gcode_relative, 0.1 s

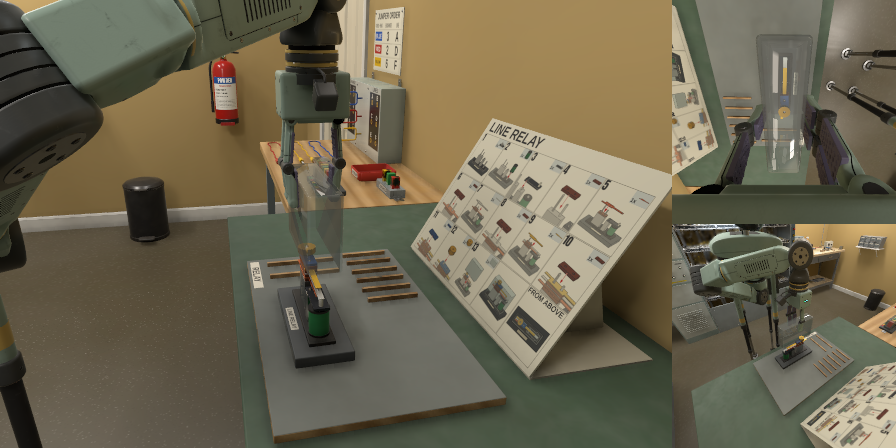R 634 101 1075, 0 0 -100, -96 -30 0, 43. Base. Camera 696 -510 1266, -5 93 -37, 100 5 1

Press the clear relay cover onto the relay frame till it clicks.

G91 G1 X-0.1 Y0.3 Z-1.5 A0.0 B0.0 C0.0 S35.7
